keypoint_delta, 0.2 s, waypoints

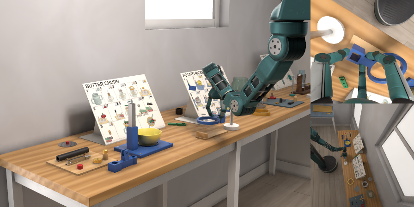R 309 480 1938, 0 100 0, -69 0 -73, 39, tips 0 -43 152, 18 10 152, -17 10 152. Base. Camera 567, 0 21 98, 100 0 0

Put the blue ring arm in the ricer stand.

R500493500490501489510501511t500514497i480489489m520489488
